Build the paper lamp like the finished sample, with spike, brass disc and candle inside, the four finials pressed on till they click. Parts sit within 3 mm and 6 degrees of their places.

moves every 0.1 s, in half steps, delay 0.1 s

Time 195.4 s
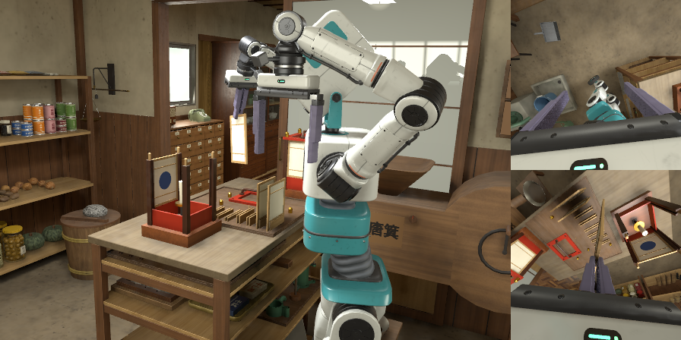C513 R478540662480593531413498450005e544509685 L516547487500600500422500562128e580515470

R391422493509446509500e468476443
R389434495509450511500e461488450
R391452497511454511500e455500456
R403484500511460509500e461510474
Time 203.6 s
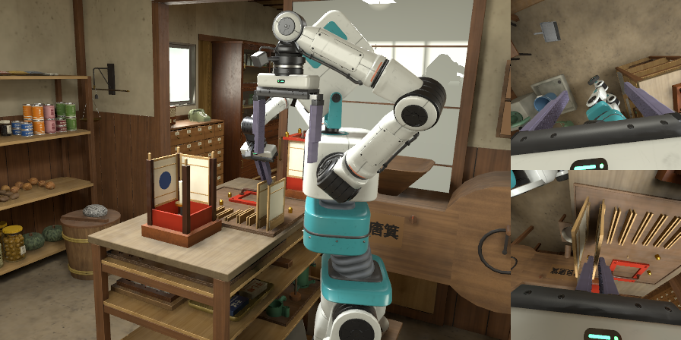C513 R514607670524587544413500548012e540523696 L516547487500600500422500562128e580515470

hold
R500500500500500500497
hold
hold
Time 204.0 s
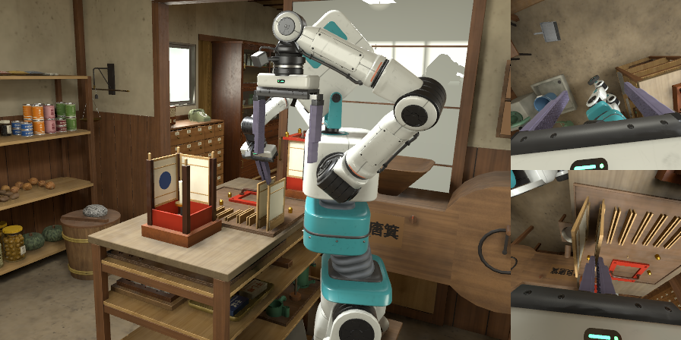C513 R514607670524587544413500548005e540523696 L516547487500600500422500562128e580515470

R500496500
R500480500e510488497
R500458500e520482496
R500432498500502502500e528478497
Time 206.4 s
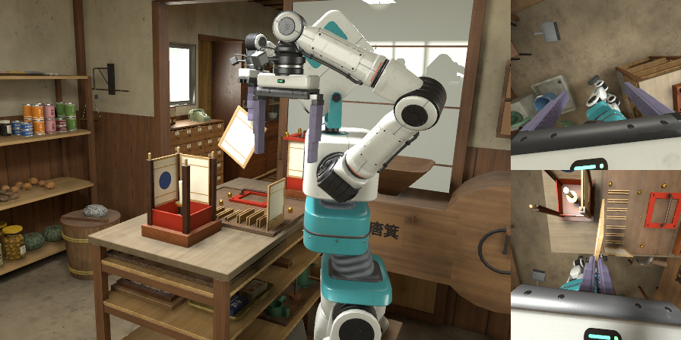C513 R495543646496600494565507575005e552510689 L516547487500600500422500562128e580515470

R450462479482552504500
R448462481482552502500e474494481
R448464479480552502500e470496481
R446466479480550500500e475492476
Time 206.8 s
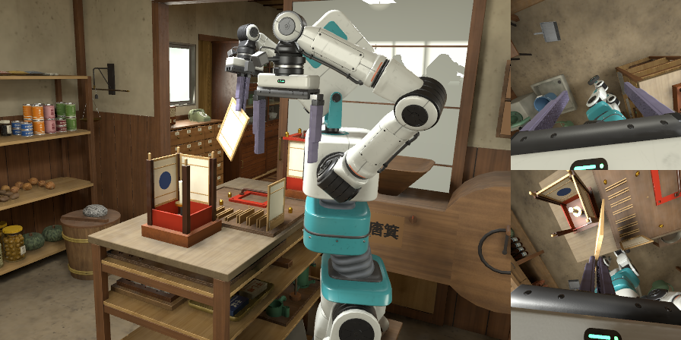C513 R484535642490598482589516542005e547508684 L516547487500600500422500562128e580514470

R444466480480550498500e477492472
R442468480478550498500e467500477
R442470482478550496500e466504477
R442472482477550494500e467500473
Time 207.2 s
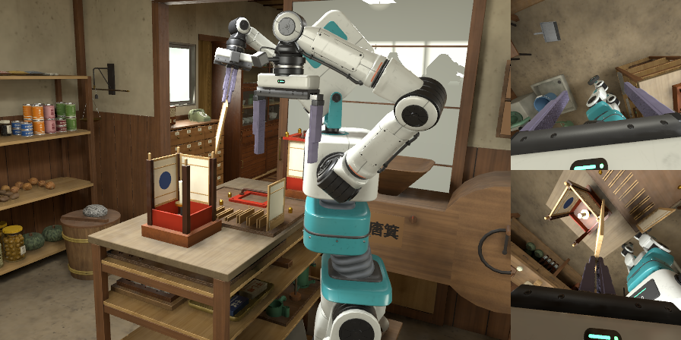C513 R471527637484594471598518503005e540507678 L516547487500600500422500562128e580515470

R440476480475548493500
R440484482475546493500
R442494484477544492500e466514485
R450510485479538492500e474516499
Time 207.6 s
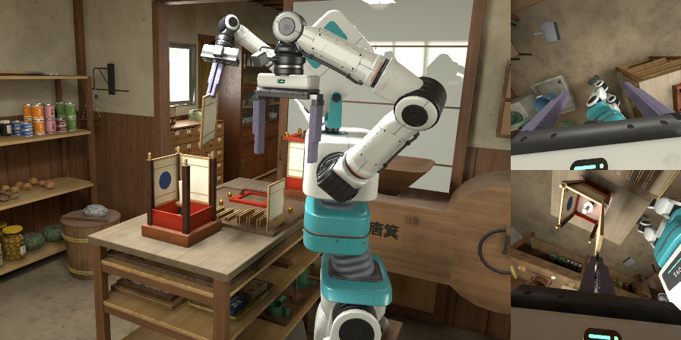C513 R459524633478590461594508466005e532508673 L516547487500600500422500562128e580515470

R459526488481530492500e487516511
R473542493487520495500
R488550497
R496546500500502500500
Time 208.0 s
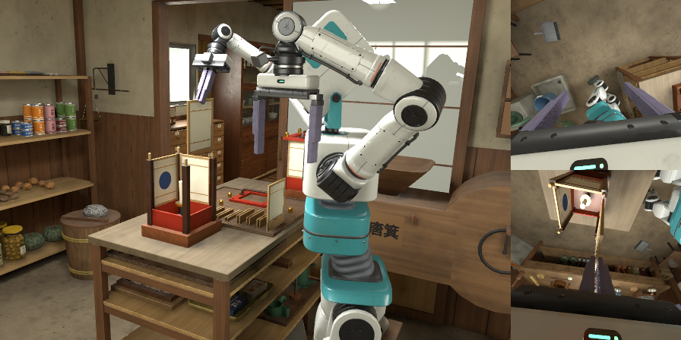C513 R452532631475587457587501451005e531512678 L516547487500600500422500562128e580515470

R500534500
R500518500500500500500
hold
hold
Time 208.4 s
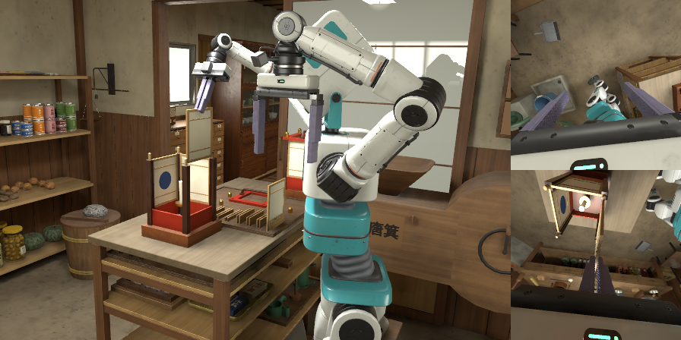C513 R452537631475587457587501451005e532514681 L516547487500600500422500562128e580515470

hold
R502502500
R502506500
R500508500
R500508500
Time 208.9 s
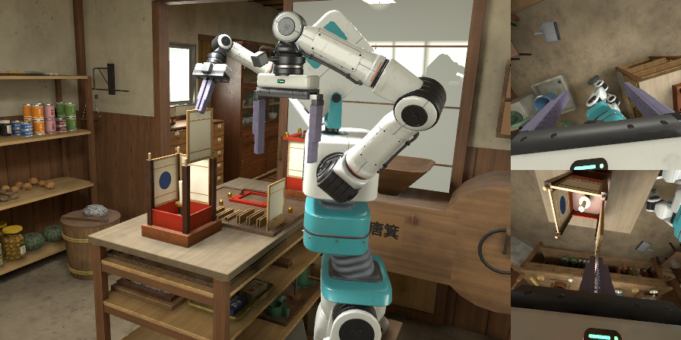C513 R452538631475587457587501451005e532514682 L516547487500600500422500562128e580515470

R500510500
R500510500
R500508500498500500500
hold
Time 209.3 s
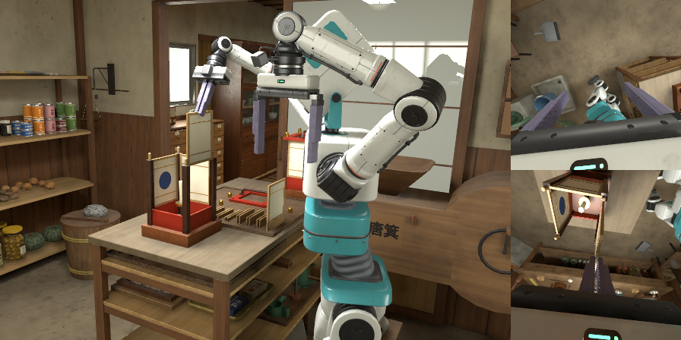C513 R452540631475586456587500451005e533515683 L516547487500600500422500562128e580515470

hold
hold
R500518500
R500538500
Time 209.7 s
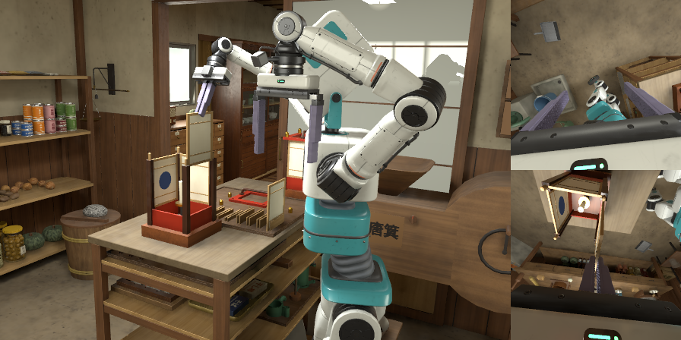C513 R452541631475586456587500451005e533515684 L516547487500600500422500562128e580515470

R500554502e510512523
R500566502
R500572500
R500574500
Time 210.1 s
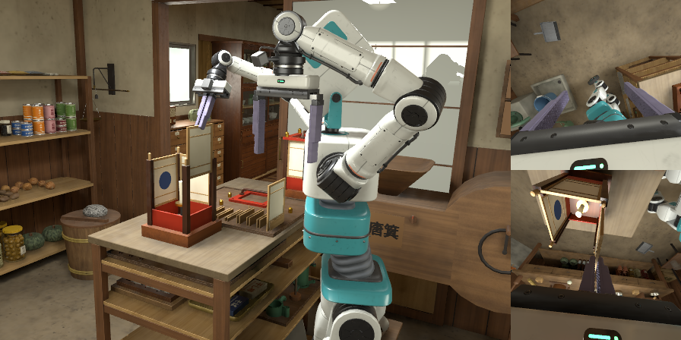C513 R452555631475586456587500451005e535519690 L516547487500600500422500562128e580515470

R500574500
R500574500e504518520
R500570500
R500566500
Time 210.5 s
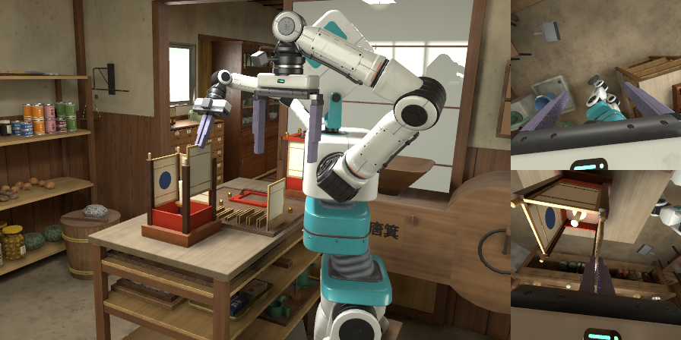C513 R452571631475586456587500451005e535524695 L516546487500600500422500562128e580514470

R500558500
R500548502
R502534500
R500522500
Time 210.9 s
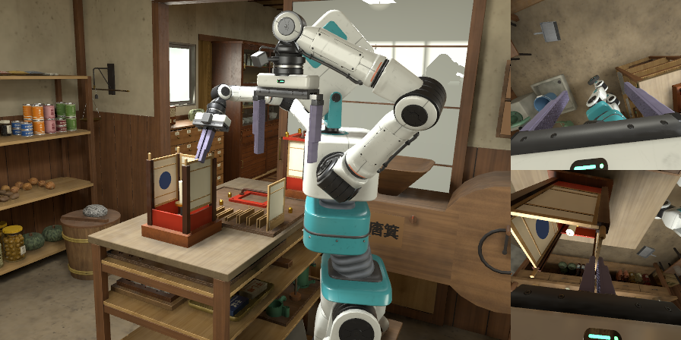C513 R452582631475586456587500451005e535528697 L516547487500600500422500562128e580514470

R500512500
hold
hold
R500500500500500500515
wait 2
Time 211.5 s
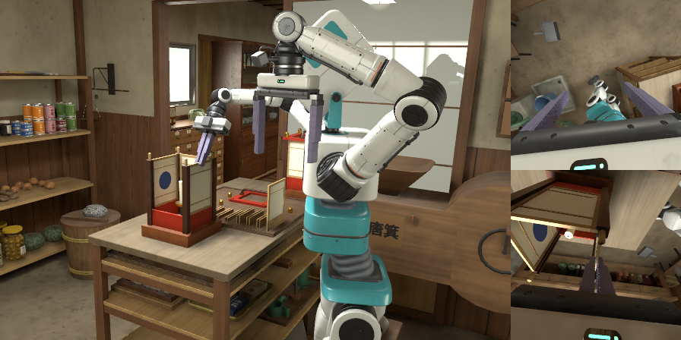C513 R452584631475586456587500451005e535529697 L516547487500600500422500562128e580514470

hold
hold
R500500500
R500486500502500500500
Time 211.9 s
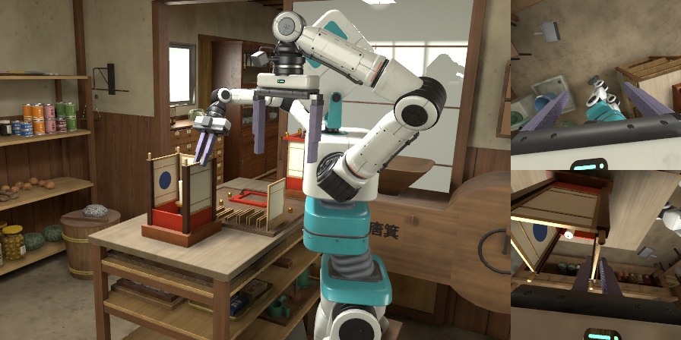C513 R452584631475586456587500451020e535529697 L516547487500600500422500562128e580514470

R502462502502498500500
R511446505508490501500e505476485
R523450510519476504500e506470481
R532462515525464507500
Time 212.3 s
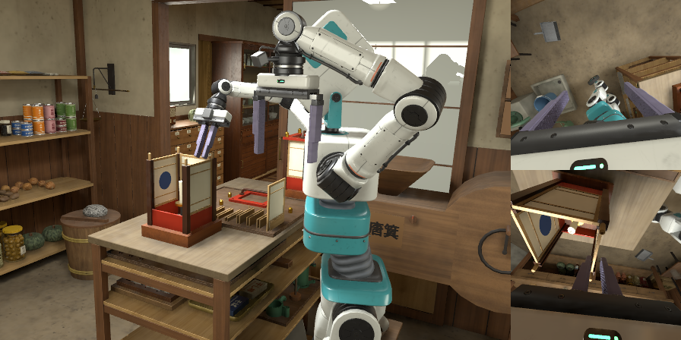C513 R455574633478589460591505459020e535524695 L516547487500600500422500562128e580514470

R536480518529458505500
R538496518530454503500
R540504518530452503500
R542508520528452501500
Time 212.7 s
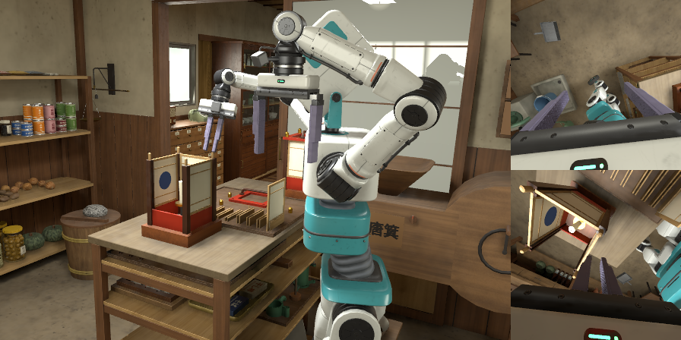C513 R463572637485596474599514495020e536522693 L516547487500600500422500562128e580514470

R540510520528452499500e501488490
R540514520528452495500e499488488
R540516518525452493500e497494492
R540518518523450492500e495498494
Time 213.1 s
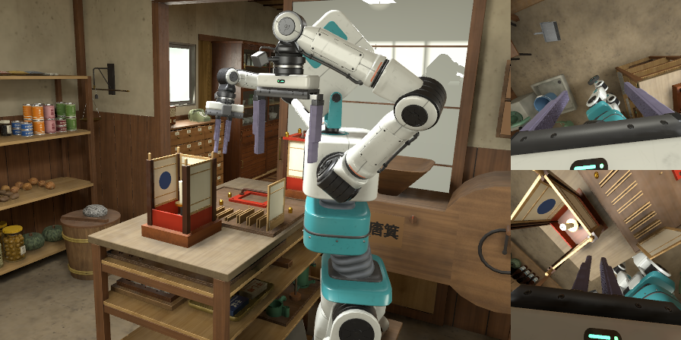C513 R472575641494599491594509533020e536520691 L516547487500600500422500562128e580514470

R540518520523450490500e495498494
R540518520523450488500e493498495
R540518518521450486500e491500495
R540520520518450484500e491502495
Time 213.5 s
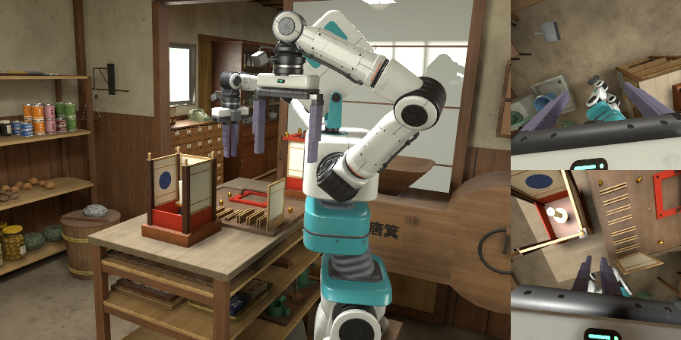C513 R481579645503600507574493566020e535520690 L516546487500600500422500562128e580514470

R540520520518452482500
R540518520518452480500
R540518518516452478500
R540518518514452476500e489500493
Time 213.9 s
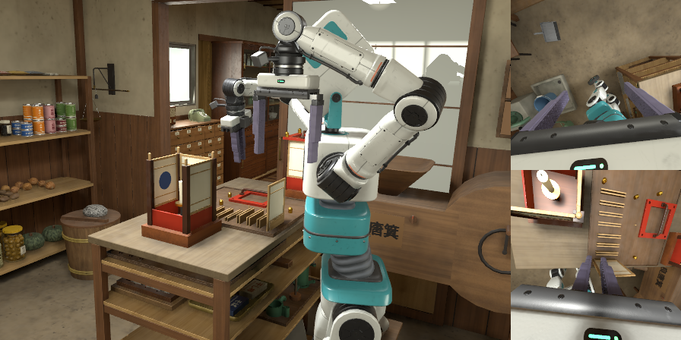C513 R490583650512597523543474587020e533521690 L516547487500600500422500562128e580515470

R540518520513452474500e496486484
R540518520513454472500e498484480
R540516518513456471500e498482478
R540516518511456469500e492488481
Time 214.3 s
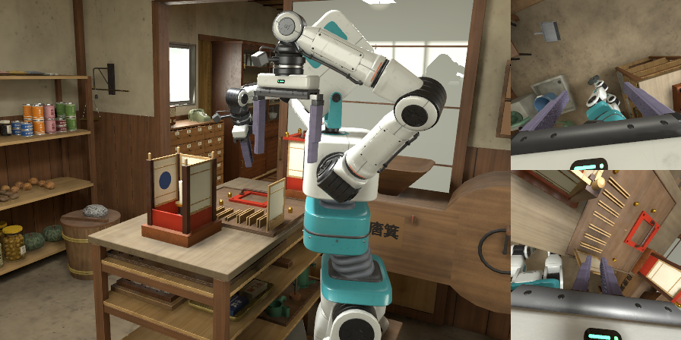C513 R499587654520590538504460592020e532518686 L516547487500600500422500562128e580515470

R540516518511456467500e486496485
R540516518508458465500e490492481
R538516518508460463500e488494481
R538516518506462461500e482502486
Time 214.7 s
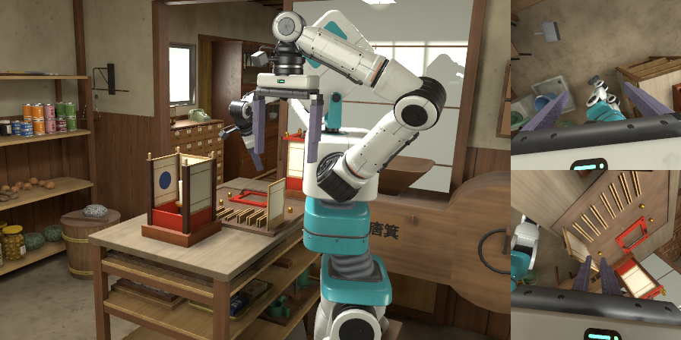C513 R507590658528581552464458583020e530516682 L516547487500600500422500562128e580515470

R540516518506462459500e486496479
R540516518506464459500e484496480
R538514516504466459500e480504482
R536514516502468460500e482500478
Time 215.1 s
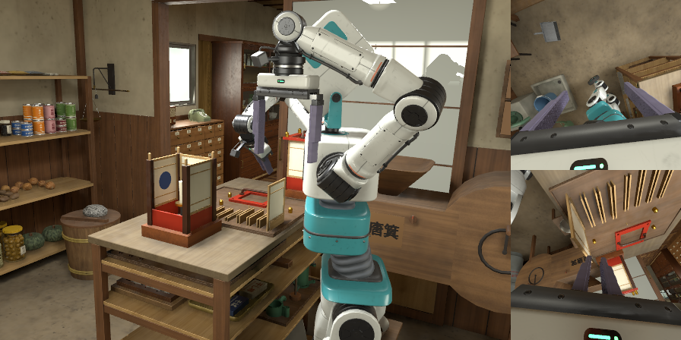C513 R516594662535568564431472567020e526516678 L516547487500600500422500562128e580514470

R532512515502472462500e482500478
R529510511502478466500e478510486
R525508509501482472500e481516494
R519506508500486476500e485512493
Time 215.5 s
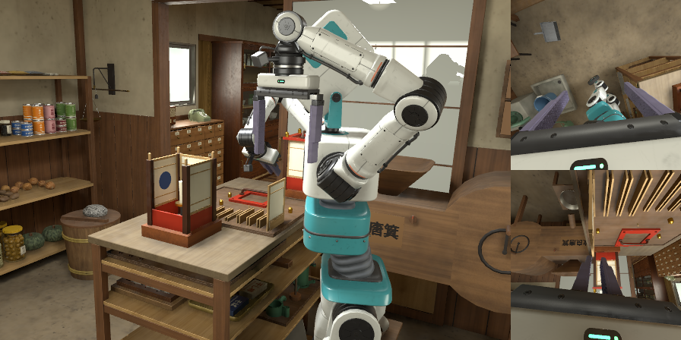C513 R522596665539557572415491553020e522518675 L516547487500600500422500562128e580515470

R515506507500490480500e489504489
R511504505501494488500e493500489
Re497498494
hold
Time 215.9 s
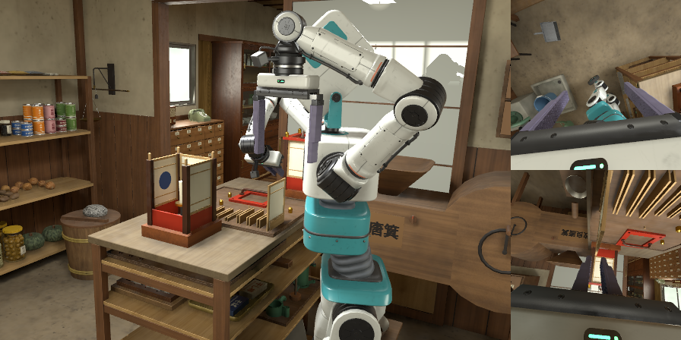C513 R525597666541553574412500548020e520518673 L516547487500600500422500562128e580514470

R500500500500500500500
hold
R500508500
R500524500
R498534500
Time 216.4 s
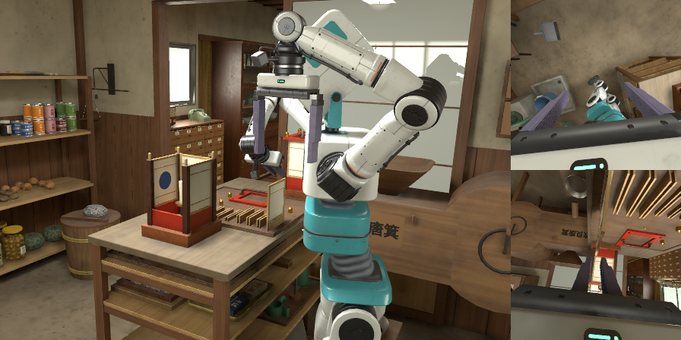C513 R525598666541553574412500548020e519520673 L516547487500600500422500562128e580514470

R498536500
R500532500
R502526498
R500516500500500500496
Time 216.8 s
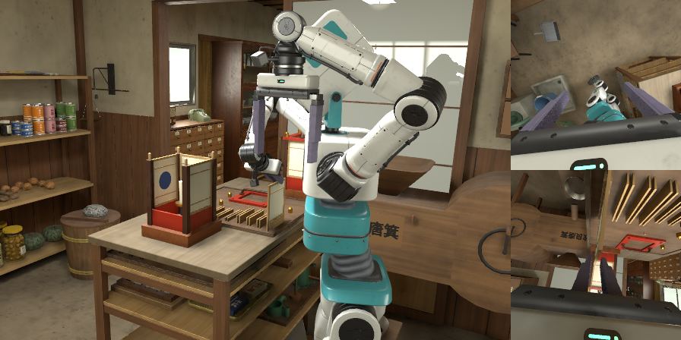C513 R525606666541553574412500548020e515524671 L516547487500600500422500562128e580514470

hold
hold
hold
R500500498500500500496
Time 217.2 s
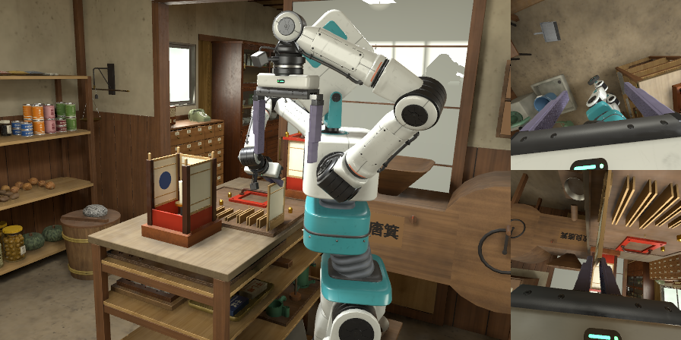C513 R525607666541553574412500548016e514524671 L516547487500600500422500562128e580514470

hold
R500500500500500500497
hold
R500500500500500500497
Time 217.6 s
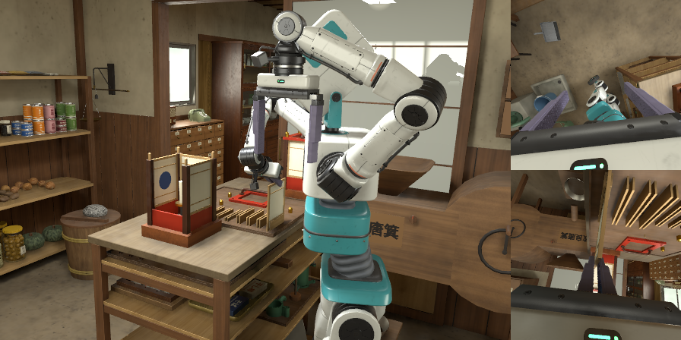C513 R525607666541553574412500548008e514524671 L516547487500600500422500562128e580514470

R500500500
hold
hold
R500490500
R500472500
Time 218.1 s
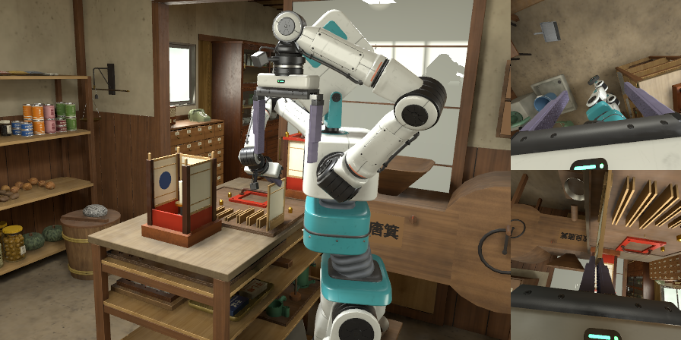C513 R525607666541553574412500548005e514524671 L516547487500600500422500562128e580514470

R500448500
R500426500e545454507
R496406496496496500500e565432491
R485392488492488501500e584418479
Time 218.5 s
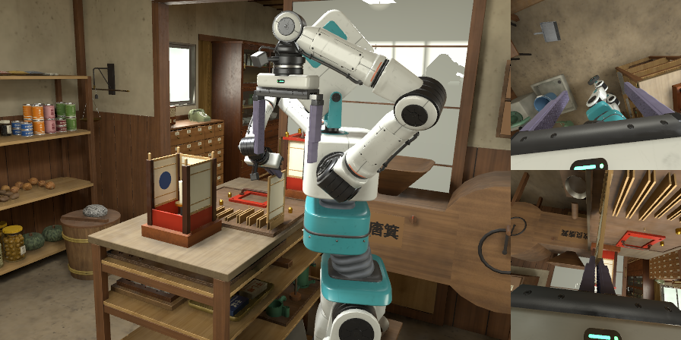C513 R524594666540554574412500548005e525514672 L516547487500600500422500562128e580514470

R469392477484476502500e583430481
R452402467478464500500e575446482
R438412462476456500500e562458481
R429418459480452502500e549470483
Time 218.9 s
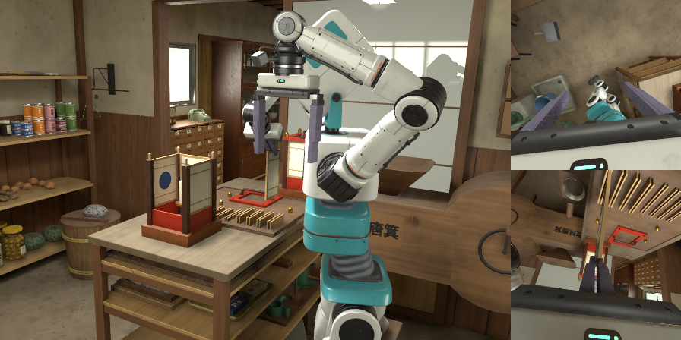C513 R516571660524565572404505528005e541501669 L516547487500600500422500562128e580514470

R425424457483448506500e531482489
R421428458486448505500e516492494
R413430459490448505500e501498494
R403430460493448507500e491500491
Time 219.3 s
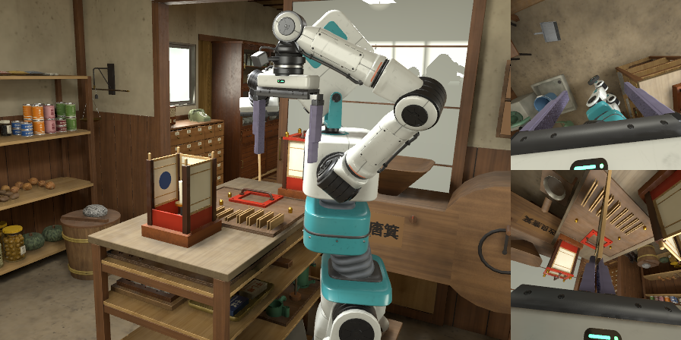C513 R500554650495574567401503490005e545498666 L516547487500600500422500562128e580515470

R395434461497450508500e485500488
R390438463501452510500e476502482
R386440464505454510500e471504477
R382442464507458511500e471506473
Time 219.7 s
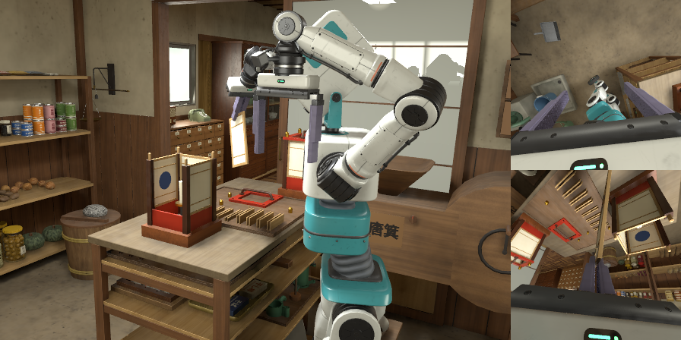C513 R477540642468574559411498455005e540499662 L516546487500600500422500562128e580514470

R380444466509460511500e469506471
R380446466511460513500e469508471
R380450466514460515500e467512471
R382456468516462514500e465514471
